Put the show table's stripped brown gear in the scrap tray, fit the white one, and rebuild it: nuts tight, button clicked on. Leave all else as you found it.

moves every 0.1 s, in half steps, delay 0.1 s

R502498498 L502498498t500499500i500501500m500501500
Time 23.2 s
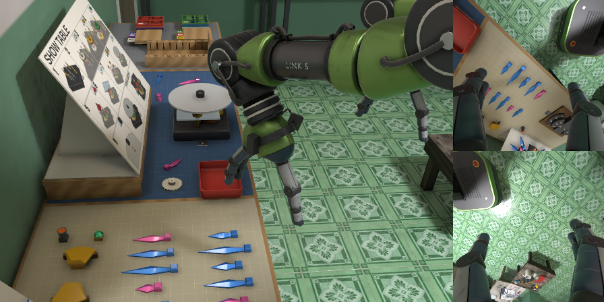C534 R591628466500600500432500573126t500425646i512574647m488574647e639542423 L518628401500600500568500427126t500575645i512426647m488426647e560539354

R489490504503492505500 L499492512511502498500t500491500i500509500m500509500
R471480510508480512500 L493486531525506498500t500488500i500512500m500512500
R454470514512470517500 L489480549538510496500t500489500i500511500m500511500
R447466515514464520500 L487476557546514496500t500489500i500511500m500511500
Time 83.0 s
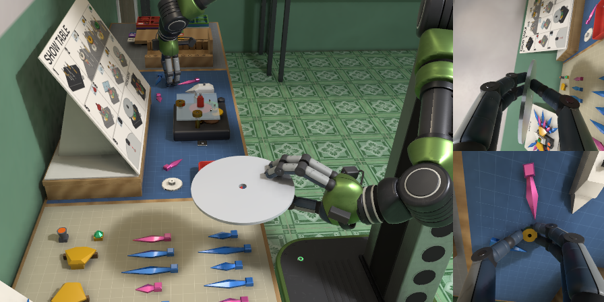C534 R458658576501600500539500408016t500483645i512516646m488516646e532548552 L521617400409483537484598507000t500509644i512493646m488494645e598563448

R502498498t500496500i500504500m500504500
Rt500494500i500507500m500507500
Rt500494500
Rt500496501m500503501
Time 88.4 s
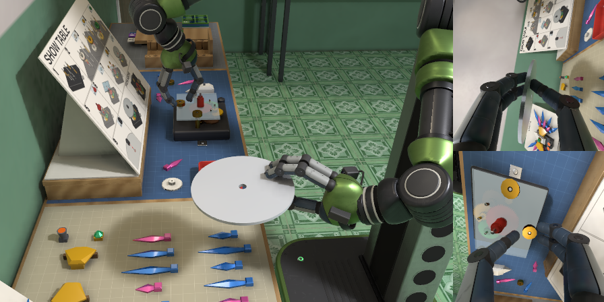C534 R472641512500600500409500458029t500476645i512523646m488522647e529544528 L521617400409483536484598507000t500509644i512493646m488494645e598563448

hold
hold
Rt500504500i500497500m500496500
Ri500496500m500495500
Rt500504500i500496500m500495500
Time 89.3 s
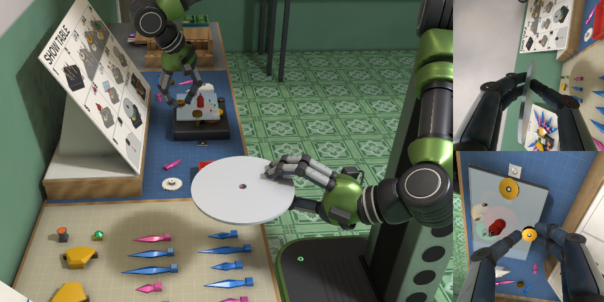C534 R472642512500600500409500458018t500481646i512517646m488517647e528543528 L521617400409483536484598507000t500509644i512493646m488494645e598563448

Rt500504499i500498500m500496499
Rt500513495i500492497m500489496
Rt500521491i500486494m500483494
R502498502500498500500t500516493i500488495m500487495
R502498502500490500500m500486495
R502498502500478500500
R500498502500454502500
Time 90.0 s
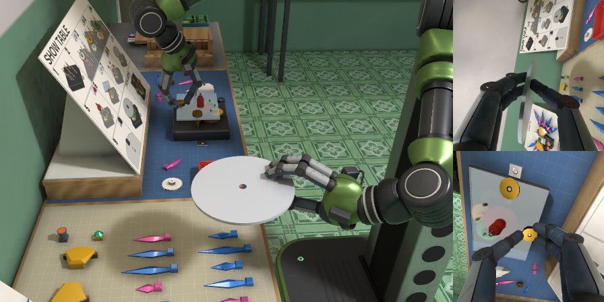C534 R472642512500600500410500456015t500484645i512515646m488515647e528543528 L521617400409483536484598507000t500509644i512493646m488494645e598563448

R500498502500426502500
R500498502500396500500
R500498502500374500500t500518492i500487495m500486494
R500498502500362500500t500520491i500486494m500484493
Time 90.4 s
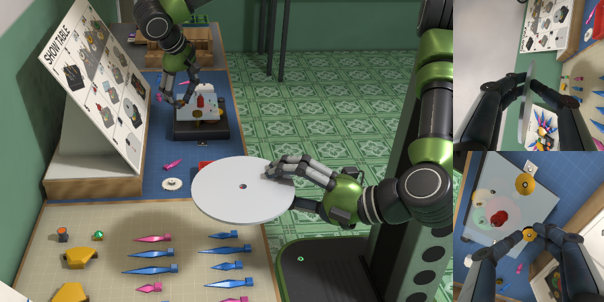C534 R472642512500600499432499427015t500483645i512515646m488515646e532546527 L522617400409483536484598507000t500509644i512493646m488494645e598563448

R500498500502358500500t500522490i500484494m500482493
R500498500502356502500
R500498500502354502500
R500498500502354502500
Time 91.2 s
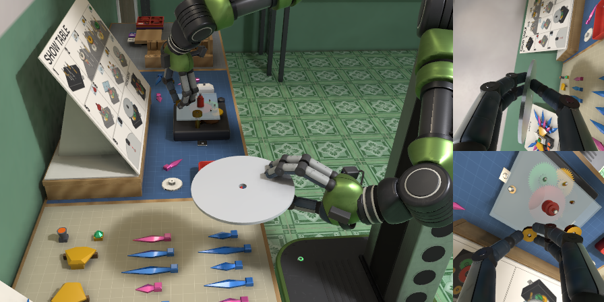C534 R472642512502600500576499435014t500483645i512514646m488515647e559560535 L521617400409483537484598507000t500509644i512493646m488494645e598563448

R500496500499446504500t500517493i500488496m500486495
R500496500499480504500t500506498i500496498m500495498
R500494500500508502500t500499500i500501500m500501500
R502494500500544500500t500498500i500501500m500502500
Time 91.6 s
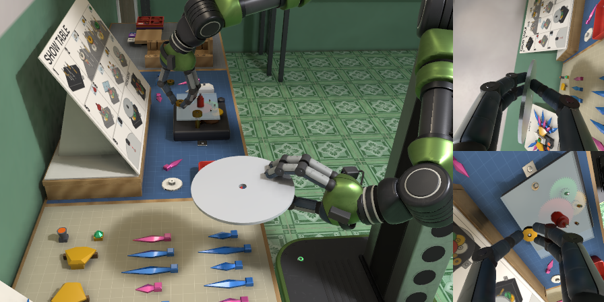C534 R471642512501600500595500468015t500483645i512515646m488515647e565562538 L521617400409483537484598507000t500509644i512493646m488494645e598563448

R502494500500574500500t500497500i500502500m500502500
R502496502500604500500t500496499i500503499m500503499
R502496502500626500500
R503498503502638500500t500498500i500503500m500503500
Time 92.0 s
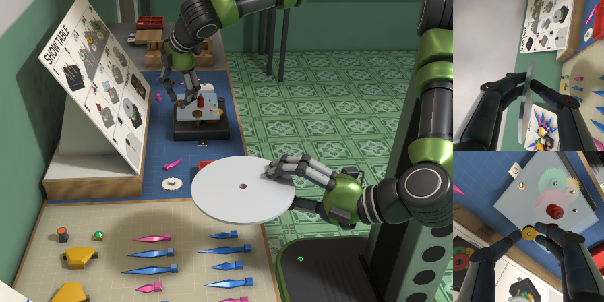C534 R471641512501600499578499438021t500480645i512518646m488518647e560560536 L521617400409483536484598507000t500509644i512493646m488494645e598563448

R503498503502644500500m500503500
R503498503502644498500i500502501
R503496503502644498500
R505498503500644498500t500499501
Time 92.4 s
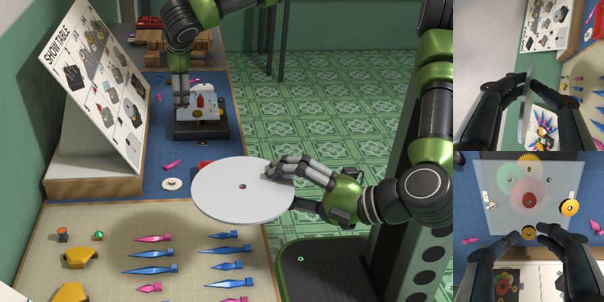C534 R471641512499600499509499400026t500478645i512521646m488522647e547555529 L521617400409483536484598507000t500509644i512493646m488494645e598563448

R505500503501642496500
R505500503501632496500 Lt500474485m500522487
R505500503501614496500t500504500i500495500m500496500
R506498501498584498500t500505500m500495500
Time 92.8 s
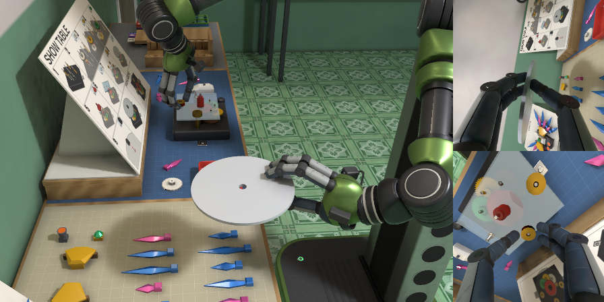C534 R471642512499600500434499425028t500477646i512521647m488522647e533547527 L521617400409483536484598507000t500509644i512493646m488494645e598563448

R506498501498554498500t500505500i500494500m500495500
R504498501498520500500t500505500i500494500m500495500
R503498503500492500500t500500499i500494500m500495500
R502500502500458500500t500501500i500498500m500499500
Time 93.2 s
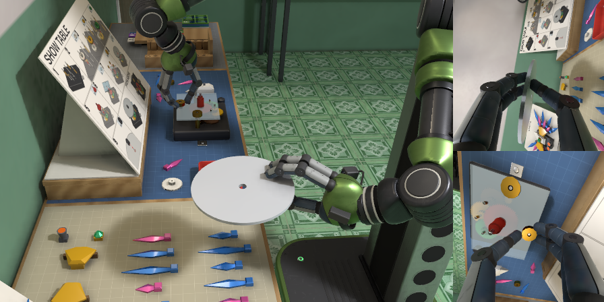C534 R472642512500600500411500455018t500481646i512516647m488517647e528544528 L521617400409483536484598507000t500509644i512493646m488494645e598563448

R502500502500426500500t500510497i500492497m500494498
R502500500500396500500t500519492i500486493m500488495
R502500500500374500500t500525488i500481491m500484493
R500500500500362500500
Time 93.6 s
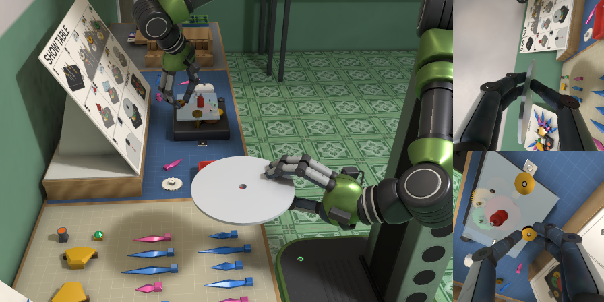C534 R472642512500600499432499427015t500482645i512515647m488515646e532546527 L521617400409483536484598507000t500509644i512493646m488494645e598563448

R500498500502356500500t500522489
R502498500502354500500
R502498500502354502500t500522490
R502498500502354502500
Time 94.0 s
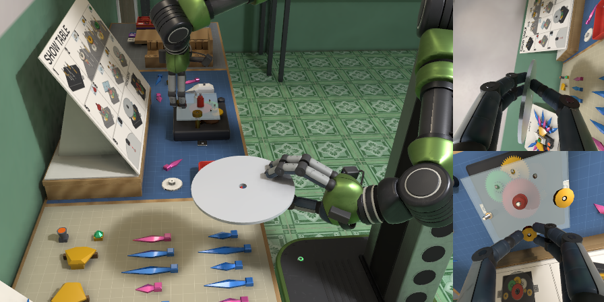C534 R472642512501600499505499400014t500483645i512515647m488514646e545554528 L521617400409483537484598507000t500509644i512493646m488494645e598563448

R502498500502356502500
R502496500502368502500
R502496500499386504500
R502496502499416504500
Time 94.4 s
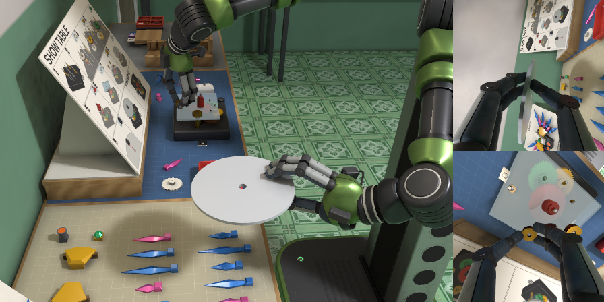C534 R471642512502600500576499435014t500484645i512515647m488514646e559560535 L521617400409483537484598507000t500509644i512493646m488494645e598563448

R500496502499446504500t500517493i500486494m500489495
R502496502500478502500t500506498i500495498m500496499
R502494502500508502500t500499500i500501500m500501500
R502494502500542502500t500498500i500501500m500501500
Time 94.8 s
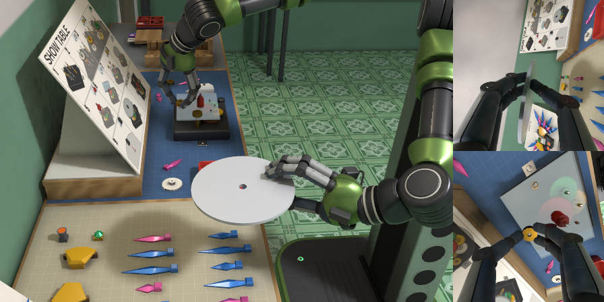C534 R471642512501600500595500468015t500483645i512516647m488515646e564562538 L522617400409483536484598507000t500509644i512493646m488494645e598563448

R502494502500574500500t500497500i500503500m500502500
R502494502500604500500t500496500i500503500m500503500
R502494502500626500500i500503500
R502496502502638500500t500499500i500504500
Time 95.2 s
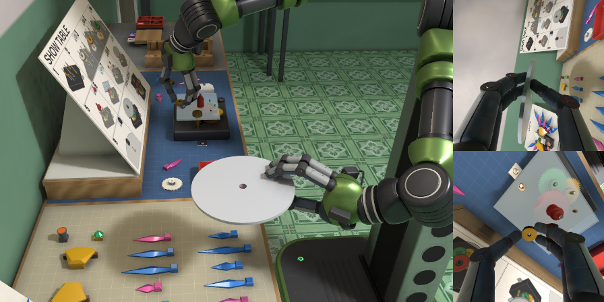C534 R472641512501600500578499437022t500479645i512518647m488518647e560560536 L522617400409483537484598507000t500509644i512493646m488494645e598563448

R502498500502642500500m500502500
R502498500502644500500t500499500m500502500
R504498501500644498500
R505498503500644498500
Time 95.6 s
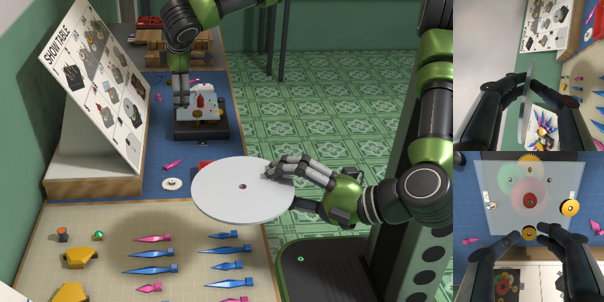C534 R472641512500600499519499402026t500478645i512522647m488520647e547555529 L521617400409483536484598507000t500509644i512493646m488494645e598563448

R505498503501642496500
R506498501501632496500
R504498501500614498500t500503501i500495500m500496500
R504500501498584498500t500504501i500494500m500495500
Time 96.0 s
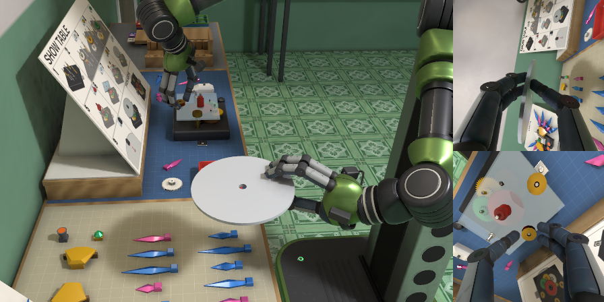C534 R472642512499600500434499425028t500477645i512522647m488522647e533547527 L521617400409483536484598507000t500509644i512493646m488494645e598563448

R503498503498556498500t500505500i500494500m500495500
Rt500506500i500494500m500495500
R504498501t500501500i500497500m500495500
R502498500500504500500t500501499i500498499m500499499
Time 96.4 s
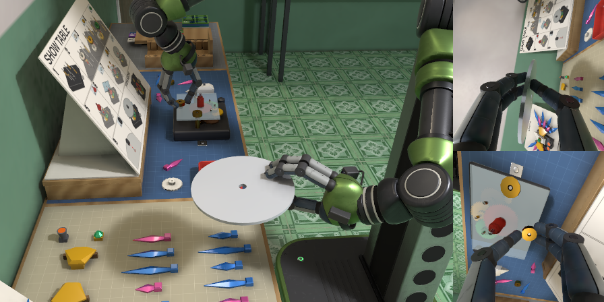C534 R472642512500600500410500456018t500481646i512517647m488517647e528544528 L521617400409483536484598507000t500509644i512493646m488494645e598563448

Rt500510496i500492497m500493497
Rt500519492i500486494m500488495
Rm500488495
R502498500500494500500t500516493
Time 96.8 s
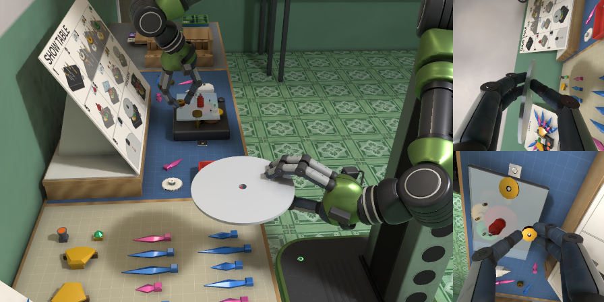C534 R472642512500600500409500458015t500483645i512516647m488515646e528543528 L521617400409483536484598507000t500509644i512493646m488494645e598563448

R502498500500486500500i500487495
R502498500500466500500m500488496
R500498500500440502500
R500498500500410502500t500517493i500486495
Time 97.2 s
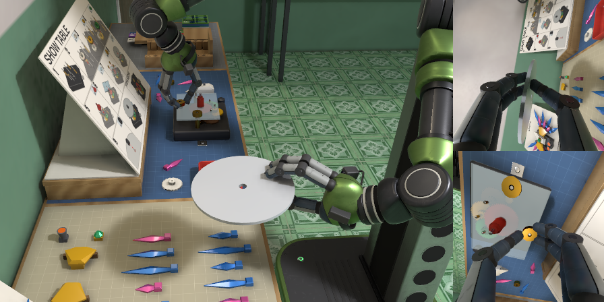C534 R472642512500600500413500451015t500483645i512515647m488515646e528543527 L521617400409483537484598507000t500509644i512493646m488494645e598563448

R500498500500384500500t500519492i500484494m500487495
R500498500500368500500t500522490i500482493m500486494
R500498500500358500500t500523489i500481492m500485493
R502498500502356500500i500482492m500485494
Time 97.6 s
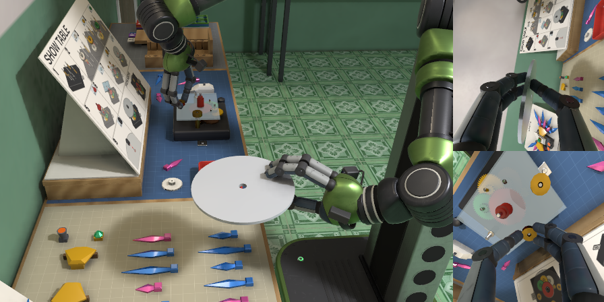C534 R472642512500600499455499411014t500483645i512515646m488514646e536549527 L522617400409483537484598507000t500509644i512493646m488494645e598563448

R502498500502354500500
R502498500502354502500 Lm500522488
R502498500502354502500
R502498500502360502500
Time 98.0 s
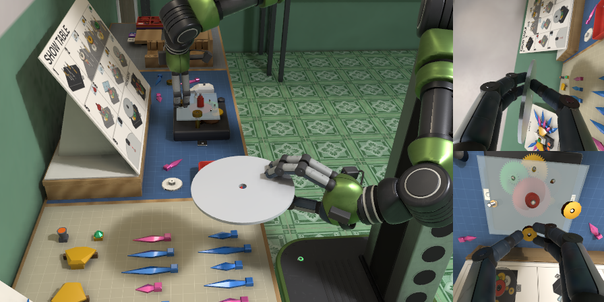C534 R471642512501600499535499406014t500483645i512515646m488513646e551557531 L521617400409483537484598507000t500509644i512493646m488494646e598563448

R502496500502374502500
R502496500501400504500
R502496502499430504500
Rt500511495i500490496m500492497
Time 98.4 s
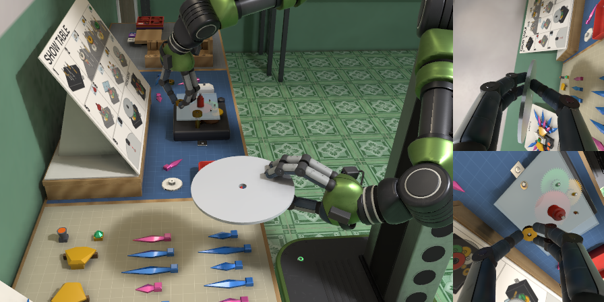C534 R471642512501600500589499454014t500484645i512515646m488514646e562561537 L521617400409483536484598507000t500509644i512493646m488494646e598563448

R502494502500492502500t500499500i500499500m500499500
R502494502500526502500t500498500i500501500m500501500
R502494502500558500500t500498500i500502500m500502500
R502494502500590500500t500497500i500503500m500503500
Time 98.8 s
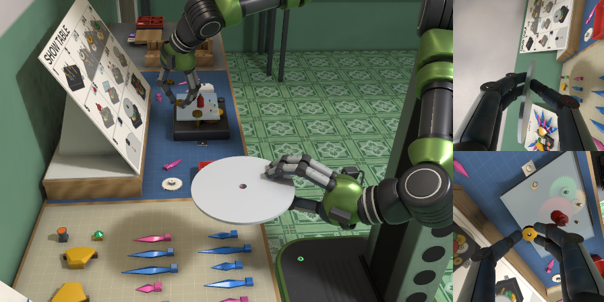C534 R471641512500600500593500464018t500481645i512517647m488515647e564562538 L522617400409483536484598507000t500509644i512493646m488494646e598563448

R502496502500616500500t500497500i500503500m500503499
R503498503500632500500t500498500
R503498503502640500500i500503500m500503500
R503496503502644498500t500499500
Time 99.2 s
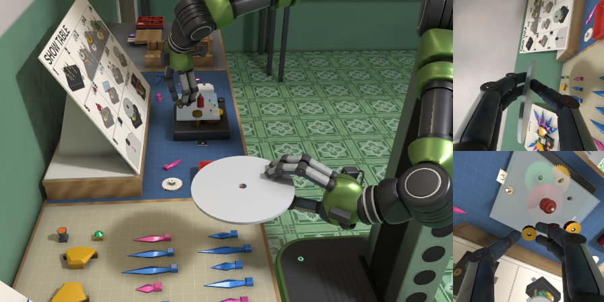C534 R471641512500600499557499418024t500478645i512520647m488519646e556559533 L521617400409483536484598507000t500509644i512493646m488494646e598563448

R503496503502644498500
R503496503502644498500m500502500
R506500501500644498500
R506500501500638498500
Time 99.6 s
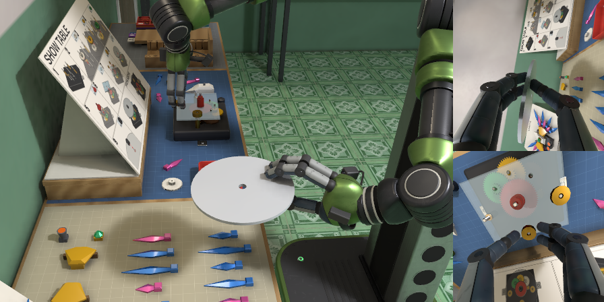C534 R471641512499600499478499402027t500477645i512522647m488521646e542552528 L521617400409483536484598507000t500509644i512493646m488494646e598563448

R506500501499624496500
R505500503499600496500t500504500i500494499m500496500
R503498503498570498500
Rm500496500
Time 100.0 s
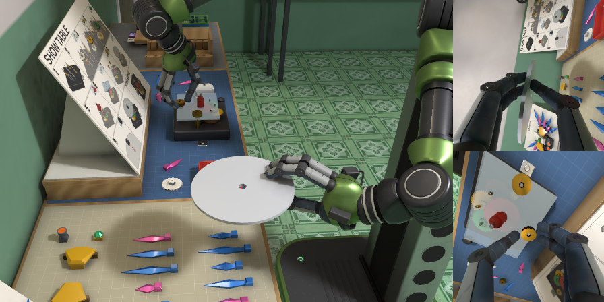C534 R472642512499600500419499442026t500478645i512521647m488521646e530545527 L521617400409483536484598507000t500509644i512493646m488494646e598563448

R502498500500506500500t500504500i500495500m500496500
R502500500500474500500t500499500i500499500m500496500
R502500500500442500500i500501500m500496500
R502500500500410500500i500501500m500496500
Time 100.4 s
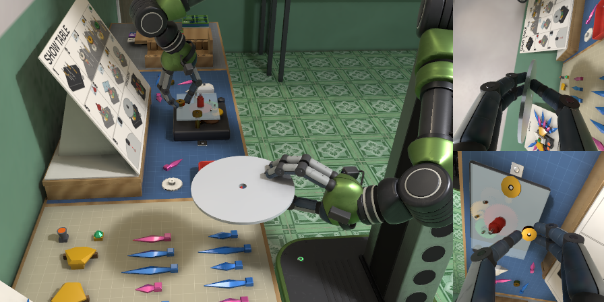C534 R472642512500600500413500451018t500481645i512517647m488516646e529544528 L522617400409483536484598507000t500509644i512493646m488494646e598563448

R502500502500384500500t500506498i500495498m500498499
R502498500500366500500t500515495i500488496m500492497
R504498501500358500500t500522491i500483494m500486494
R504498501502354500500t500522490i500483493m500484493
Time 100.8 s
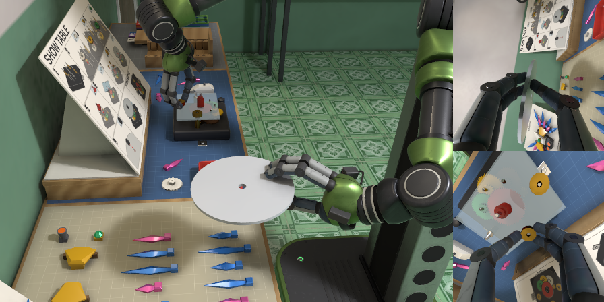C534 R471642512500600499446499416017t500481645i512516646m488514646e536549527 L521617400409483537484598507000t500509644i512493646m488494646e598563448

R502498500502354500500i500483493
R502496500502354502500
R504496501502354502500
R504496501502362502500
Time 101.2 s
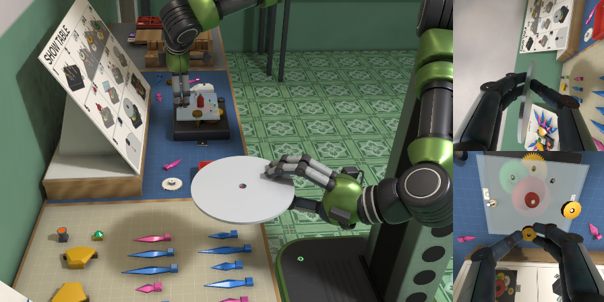C534 R471642512501600499535498406014t500483644i512515646m488513645e551557531 L521617400409483537484598507000t500509644i512493646m488494646e598563448

R502496502502376502500
R502496502501400504500
R501496504499430504500
R501494504t500511496i500491497m500492497 Lt500474484i500526484
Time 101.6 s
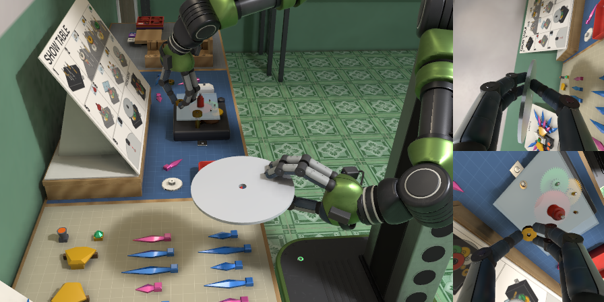C534 R471642512502600500589499454013t500483644i512515646m488513645e562561537 L521617400409483536484598507000t500509644i512493646m488494646e598563448

R501494504500492502500t500499500i500499500m500499500
R501492504500524502500t500498500i500501500m500501500
R501492504500558502500t500497500i500502500m500502500
R501494504500590500500t500497499i500503499m500502499
